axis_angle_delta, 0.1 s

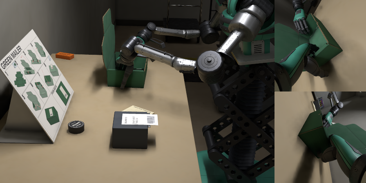R 543 -113 811, 58 26 -78, 5 94 35, 13, tips 15 42 121, 21 69 124, 4 70 124, -12 72 121, -27 75 109. L 544 116 799, 25 0 -97, 3 100 1, 85, tips 15 3 124, 21 -96 125, 4 -97 125, -13 -97 122, -28 -98 106. Base. Camera 452 1759 1446, 2 -92 -39, -100 -3 2

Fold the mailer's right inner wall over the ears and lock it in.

right position: 0.1 0.5 -0.5; rotation: -1.00 0.03 0.05 4.2; gripper: 0.0; thumb: 0.6 3.2 -1.9; index: -0.1 -1.5 -0.5; middle: 0.0 -1.1 -0.4; ring: 0.0 -0.5 -0.1; little: 0.0 -0.1 0.0
left position: -0.1 0.3 -1.2; rotation: 0.99 0.12 0.03 2.3; gripper: 8.2; thumb: 0.0 -0.1 0.0; index: 0.2 0.6 0.0; middle: 0.0 0.0 0.0; ring: 0.0 -0.1 0.0; little: 0.0 -0.1 -0.1
base: 0.0 0.0 0.0
